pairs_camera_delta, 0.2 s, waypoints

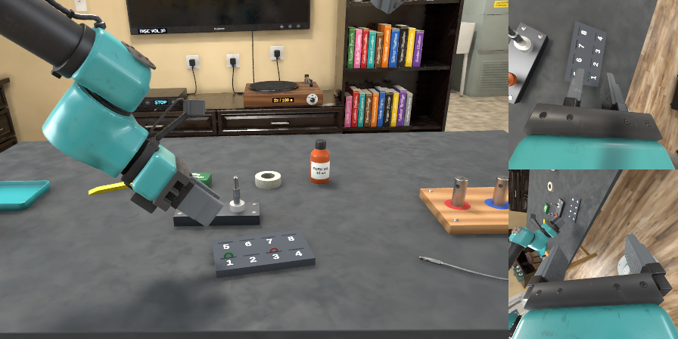R 91 -40 118, 13 42 90, 64 65 -40, 94. L -66 52 568, 76 57 30, 21 22 -95, 30. Camera 1155, -3 -93 -38

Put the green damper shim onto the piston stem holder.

R: position x=+0 y=+0 z=+0 | L: position x=+4 y=+27 z=+4 rotation rx=+6.4 ry=+0.5 rz=+3.6
